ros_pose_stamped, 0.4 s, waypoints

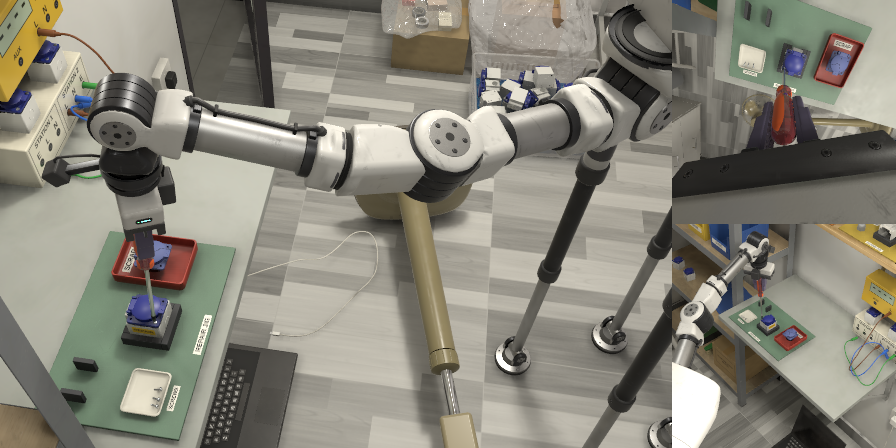R 946 19 260, 10 -1 -100, 5 -100 1, 22. Base. Camera 883 662 1066, -18 -59 -79, -96 29 0
pose: {position: {x: 0.9462, y: 0.0189, z: 0.2598}, orientation: {x: 0.998, y: 0.027, z: 0.048, w: 0.005}}
gripper: {position: 0.0223}
base: {forward: 0.0000, left: 0.0000, turn_left: 0.000}

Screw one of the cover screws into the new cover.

pose: {position: {x: 0.9470, y: 0.0168, z: 0.2602}, orientation: {x: 0.898, y: 0.437, z: 0.042, w: 0.026}}
gripper: {position: 0.0003}
base: {forward: -0.0001, left: 0.0000, turn_left: 0.000}
